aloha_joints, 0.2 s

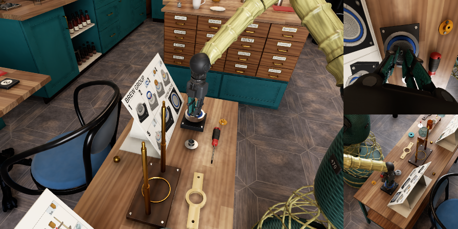R joints 141 46 21 119 111 53 162, 633 -337 87, 1 0 -100, -89 46 -1, 20. Torso joints 500. Camera 613 496 718, 12 -77 -63, -98 -17 3
[2.465, 0.808, 0.366, 2.072, 1.933, 0.930, 2.828, 0.18, 0.500]

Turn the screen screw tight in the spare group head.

[2.459, 0.827, 0.386, 2.079, 1.909, 0.949, 2.685, 0.18, 0.498]
